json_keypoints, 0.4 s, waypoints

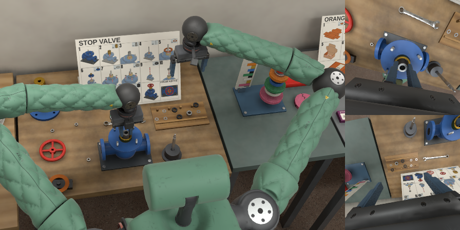R 702 -243 1072, 0 0 -100, 0 100 0, 110. L 578 20 928, 0 0 -100, 0 -100 0, 23. Base. Camera -459 309 2437, 56 -25 -79, -29 -95 10
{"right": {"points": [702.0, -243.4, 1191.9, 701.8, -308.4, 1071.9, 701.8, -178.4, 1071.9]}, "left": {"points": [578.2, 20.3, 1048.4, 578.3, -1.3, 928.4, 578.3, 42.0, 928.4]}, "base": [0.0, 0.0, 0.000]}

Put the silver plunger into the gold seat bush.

{"right": {"points": [702.3, -242.6, 1191.8, 702.2, -307.7, 1071.8, 702.3, -177.7, 1071.7]}, "left": {"points": [578.6, 19.8, 1045.1, 578.6, 9.9, 925.1, 578.5, 29.9, 925.1]}, "base": [0.5, 0.1, 0.000]}
